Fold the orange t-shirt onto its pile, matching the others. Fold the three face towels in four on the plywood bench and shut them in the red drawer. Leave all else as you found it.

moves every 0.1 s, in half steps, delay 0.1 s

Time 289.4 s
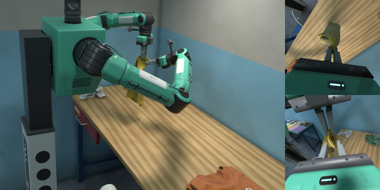C522 R517627691416531545548501588030e548635577 L511623694500600500547500588007e446585757

R499498497501500498490
hold
hold
R499498497500500500490
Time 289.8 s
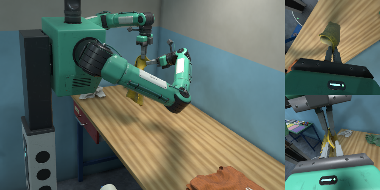C522 R517627691417531545548500588020e548635577 L511623694500600500547500588007e446585757

hold
R499498497500500500495
R497498496500500500495
hold
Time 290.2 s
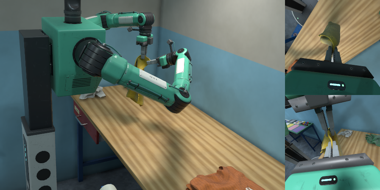C522 R517627691416531545548500588003e548635577 L511623694500600500547500588007e446585757

R499498497
hold
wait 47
L497498496500500500516
hold
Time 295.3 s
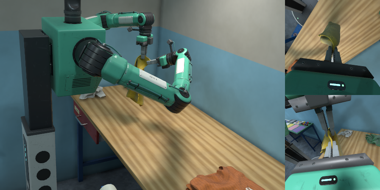C522 R517627691416531545548500588003e548635577 L511623694500600500547500588010e446585757

hold
hold
L499498497500500500523
hold
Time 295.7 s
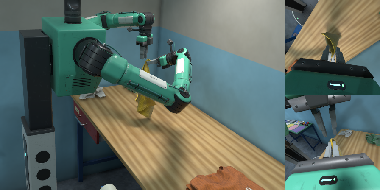C522 R517627691416531545548500588003e548635577 L511623693500600500547500588033e446585757

hold
hold
L491492504500494500500
L476482515500480500500
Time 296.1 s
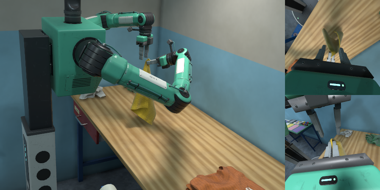C522 R517627691416531545548500588003e548635577 L511623694500600500547500588046e446585757

L465474520500470500500
L461470523500468500500
L463470523502468501500
L463470523502468501500
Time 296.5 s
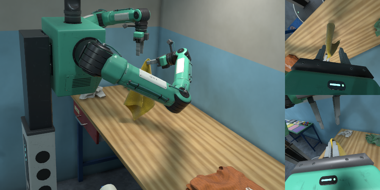C522 R517627691416531545548500588003e548635577 L504618698500600500527500596046e439583760

R502494492500502500500 L472482524500466500500
R506488485497506496500 L481500524496466500500
R508484480495510493500 L490512524493468501500e465510511
R509482478494510490500 L492516523490468502500e466510509
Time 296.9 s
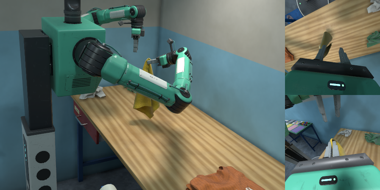C522 R518626690418533547550501586003e549634576 L499616704500600498503502600046e430583762

R509482478493510492500e517474475 L491516525493466501500e466510509
R510482481495510493500e517474477 L491516525493466501500e467512507
R508482480495508493500 L491516525493468501500
R509484478493508492500 L491516525493468501500
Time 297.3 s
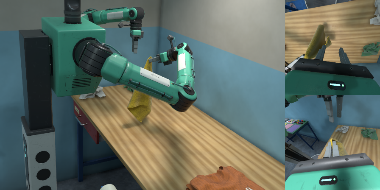C522 R520622686424541551557501582003e553629569 L498620710501600492478508597046e422585764

R511482479494510490500 L491516525491466500500
R509482478494510490500 L491516525491466500500
R509482478493510492500 L491516525493466501500
R511484479495510493500 L491514525493466501500
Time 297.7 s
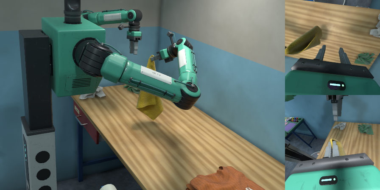C522 R523619682431548554562502578003e555624564 L496624716503599486454514588046e414587766

R511484479495510493500 L491516525493468501500
R511482479493510492500 L491516525493468501500
R507484483495508493500 L494512520493474501500
hold
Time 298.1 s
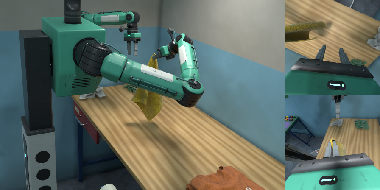C522 R525616678438555556568502573003e557619560 L495628722507598481435518573046e406590766

hold
hold
hold
hold
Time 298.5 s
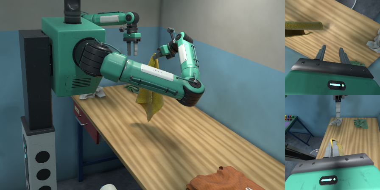C522 R525615678439555557568501573003e558618559 L495628723507598480433519571046e405590766

R497498496
R498498495 L498496495
R498498495
L498498495
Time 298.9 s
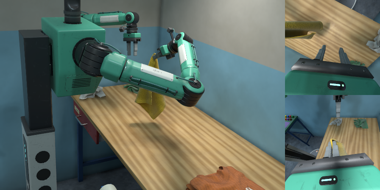C522 R525615677439555556568501573003e558618559 L494628723507598480433519572046e405590766

hold
hold
hold
R504492488497504496500 L495504509498484499500
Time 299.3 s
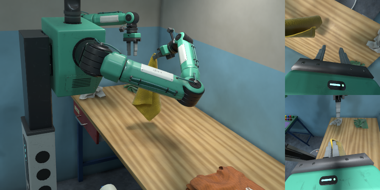C522 R525615677439555556568501573003e558618559 L494628723507598480433519572046e405590766

R508484481495508493500 L493512521494470499500
R509480478495510493500 L491516527493466501500e470498500
R509482478495510493500e508470477 L490516524490468502500e473500499
R508486480495510493500e506474485 L497518514485474503500
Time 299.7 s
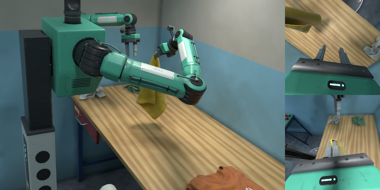C522 R527613674444560558572501569003e559615556 L493631727511597478420522556046e400590766

R507488483496508495500e504482488 L503524504477478506500
R506490485496506498500 L503526499472480506500
R508490484496506498500 L503526499472480506500
R507490483496506498500 L503524499472482506500
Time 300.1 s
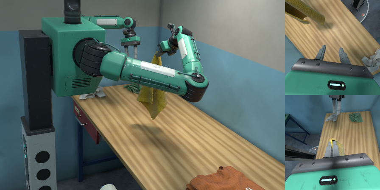C522 R529611671450563559576501565003e560610552 L493637729512592463411527537046e396593766

R505490482497506496500 L501524498472482506500
R504490484497506496500 L503524499474482507500
R506490485496506498500 L503526499474480507500
R507490483496508498500 L504526497472480506500
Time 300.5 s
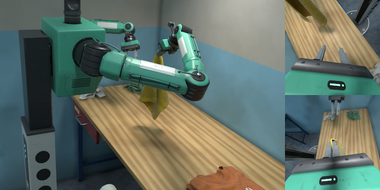C522 R530609668454566559579501561003e560608549 L494642730514584447406528519046e393596765

R507488483496508498500 L503526499472480506503
R504488484497506496500 L503524499473482504500
R504490484497506496500 L503524499473482504500
R507490483496506498500 L503524499472480506500
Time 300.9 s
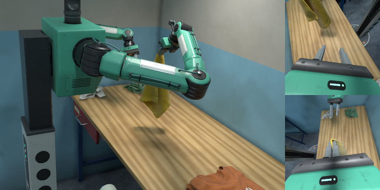C522 R531607666458568560582500557003e560605547 L495648730520572433404526499049e391599765

R507490483496506498500 L503524499474480507500
R507490483496506498500 L503526499474480507500
R507490483497506496500 L503526499472482506500
R507490483497508496500 L503524499472482506500
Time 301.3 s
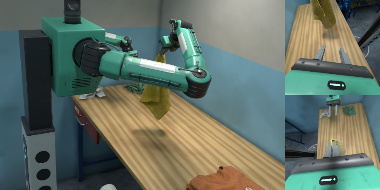C522 R533605663462571559584501554003e560603544 L496654731527558423404519480049e390603764

R504490484496508498500 L504524497472480506500e505514498
R504490484496506498500 L503524499472480506500
R507488483497506496500 L503524499472480506500
R507490483496506498500 L503526499472482506500
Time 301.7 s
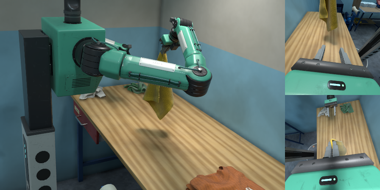C522 R534603660466573559587500549003e560600542 L497660731537542417407509464049e389606764

R506490485496506498500 L503524499475482505500
R503494490 L501514498485488503500
R501496494
hold
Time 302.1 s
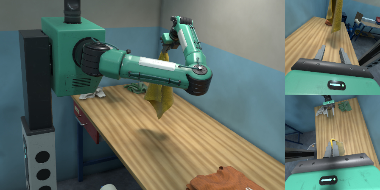C522 R536602658469575559589500546003e560598540 L497665731544531416412500453049e388610763

hold
hold
hold
hold
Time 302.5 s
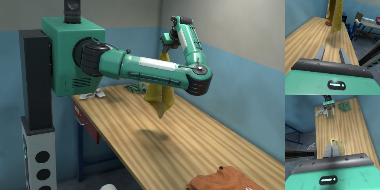C522 R536602658469574559589500546003e560598540 L497665731544531416411500454049e388610763

R497498496
hold
hold
hold
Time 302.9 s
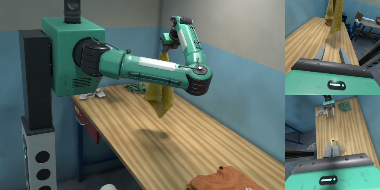C522 R535602658469574559589500546003e560598540 L497664731544531416411500454049e388610763

hold
hold
hold
hold
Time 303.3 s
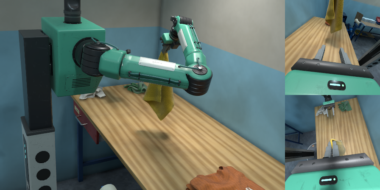C522 R535602658469574559589500546003e560598540 L497664731544531416411500454049e388610763

hold
hold
hold
hold
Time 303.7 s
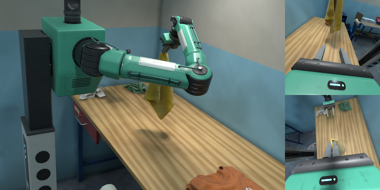C522 R536602658469574559589500546003e560598540 L497664731544531416411500454049e388610763

hold
hold
hold
hold
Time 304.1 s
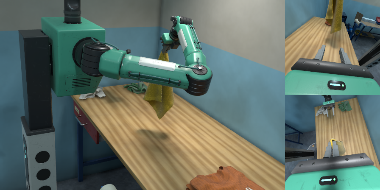C522 R536602658469574559589500546003e560598540 L497664731544531416411500454049e388610763

hold
hold
hold
hold
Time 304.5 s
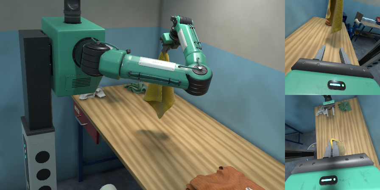C522 R536602658469574559589500546003e560598540 L497664731544531416411500454049e388610763

hold
hold
hold
hold
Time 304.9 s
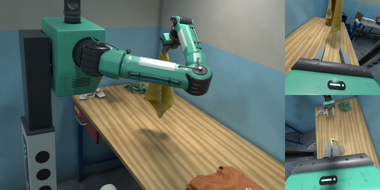C522 R536602658469574559589500546003e560598540 L497664731544531416411500454049e388610763

hold
hold
hold
hold
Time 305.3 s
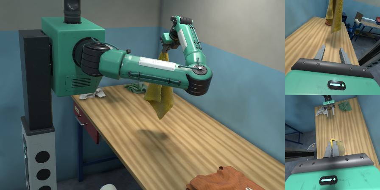C522 R536602658469574559589500546003e560598540 L497664731544531416411500454049e388610763

hold
hold
hold
hold
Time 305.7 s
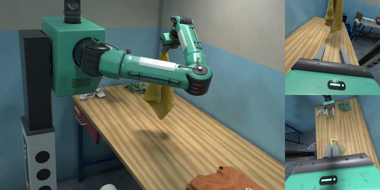C522 R535602658469574559589500546003e560598540 L497664731544531416411500454049e388610763

hold
hold
hold
hold
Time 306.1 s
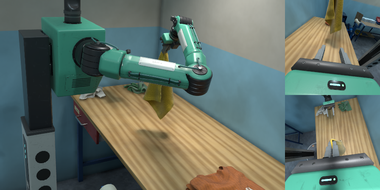C522 R535602658469574559589500546003e560598540 L497664731544531416411500454049e388610763

hold
hold
hold
hold
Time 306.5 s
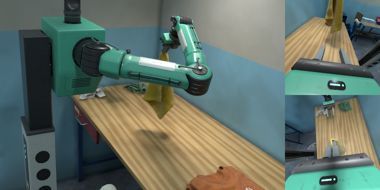C522 R535602658469574559589500546003e560598540 L497664731544531416411500454049e388610763

hold
L514492469496496498500e500520496
L529486441496490495497e497534492
L536486426494486495500e498540490
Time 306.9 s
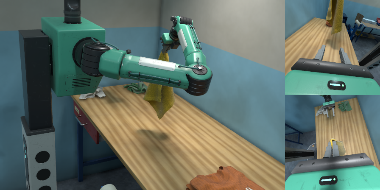C522 R535602658469575559589500546003e560598540 L499664727546529416412500452048e388611763

L535484428494486495497e499542488
L534484430493486496500e505544487
L534484430493486496500e507546486
L534484430494486495500e509552482
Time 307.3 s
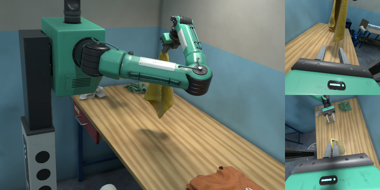C522 R536602658469574559589500546003e560598540 L507661712556524420418501443043e387619760

L534484430494486495496e513558480
L534484430494486495500e517560477
L534486430494488495497e522552480
L534484430494488495500e531540484
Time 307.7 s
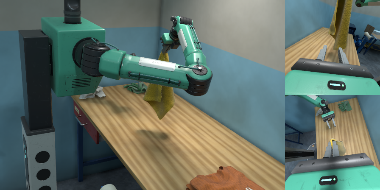C522 R536602658469574559589500546003e560598540 L515658698564518425424501435036e389631756

L534484430494486495500e535530489
L534486430494486495500e540528489
L532486435494488495500e541524490
L519490460496492498500e528514494
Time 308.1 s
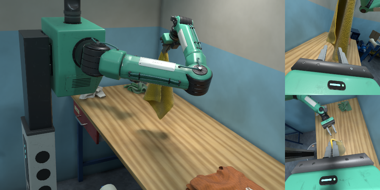C522 R536602658469574559589500546003e560598540 L523655683572512431431501428036e396638753

L506496485498496499497e513504498
L497498496500500500497e504502500
Le503502499
hold
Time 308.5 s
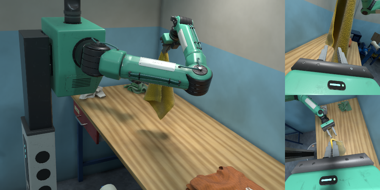C522 R536602658469574559589500546003e560598540 L525655680573511433433500426033e399639753

L498498499
hold
L498498499
hold
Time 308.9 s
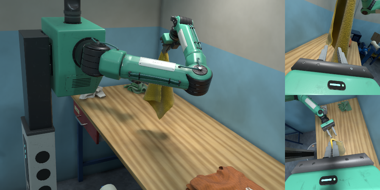C522 R536602658469574559589500546003e560598540 L525654680573511433432500426033e399639753

hold
hold
hold
L500500500
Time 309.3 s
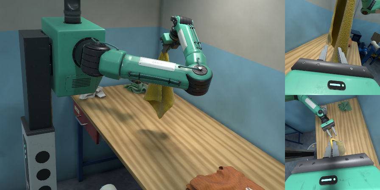C522 R536602658469574559589500546003e560598540 L525654680573511433432500426033e399639753

hold
hold
hold
hold
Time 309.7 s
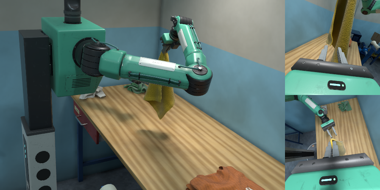C522 R536602658469574559589500546003e560598540 L525655680573511433432500426033e399640753

hold
hold
hold
hold
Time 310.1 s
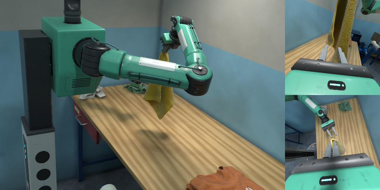C522 R536602658469574559589500546003e560598540 L525655680573511433432500426033e399640753

hold
hold
hold
hold
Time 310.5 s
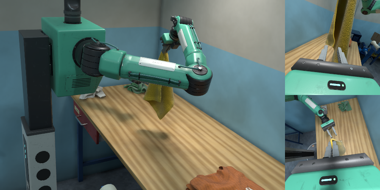C522 R536602658469574559589500546003e560598540 L525655680573511433432500426033e399640753

hold
hold
hold
hold
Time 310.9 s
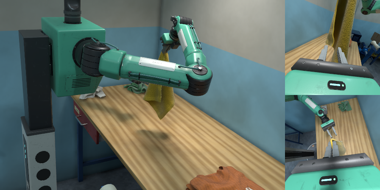C522 R536602658469574559589500546003e560598540 L525655680573511433432500426033e399640753

hold
hold
hold
hold
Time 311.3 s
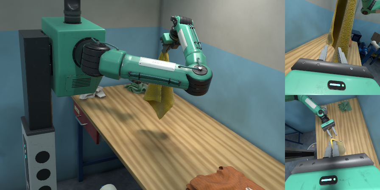C522 R536602658469574559589500546003e560598540 L525655680573511433432500426033e399640753

hold
hold
hold
hold
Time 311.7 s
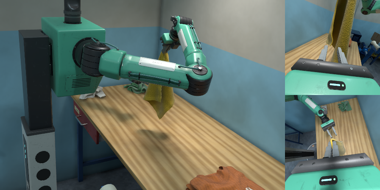C522 R536602658469574559589500546003e560598540 L525655680573511433432500426033e399640753

hold
L506500492
L515502488
L521502486
L523502487
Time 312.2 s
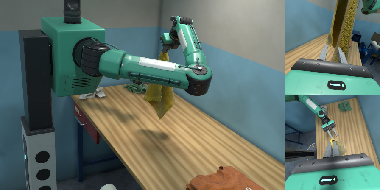C522 R536602658469574559589500546003e560598540 L527655679573511433432500426033e401640752

L521502486
L519502485
L516502486
L515500485
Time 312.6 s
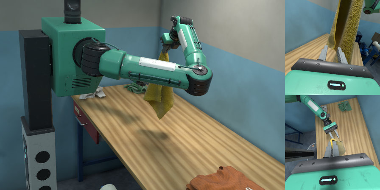C522 R536602658469574559589500546003e560598540 L532656676573511433432500426033e407642751

L514500482
L514500482
L516500483
L515502485e526498498
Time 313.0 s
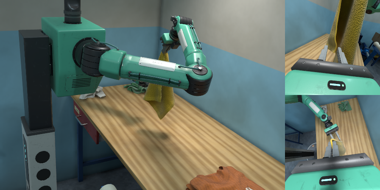C522 R536602658469574559589500546003e560598540 L536656673573511433432500426033e411643751

L515502485
L513500484
hold
L500498496
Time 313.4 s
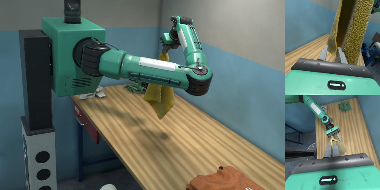C522 R536602658469574559589500546003e560598540 L539657670573510433432500426033e416642750

hold
hold
hold
hold
hold
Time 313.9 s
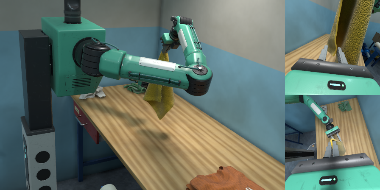C522 R536602658469574559589500546003e560598540 L539657670573511433432500426033e417642750

hold
hold
hold
L498498499500500500491
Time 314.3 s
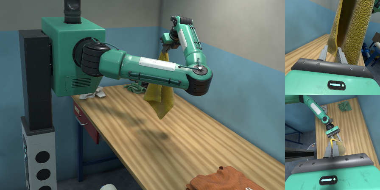C522 R536602658469574559589500546003e560598540 L539657670573511433432500426033e417642750

hold
hold
hold
L498498499500500500492
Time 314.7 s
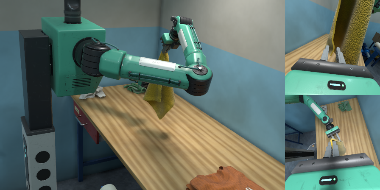C522 R536602658469574559589500546003e560598540 L539657670573511433432500426024e417642750

hold
L498498499501500498493
hold
L497500496500500500500
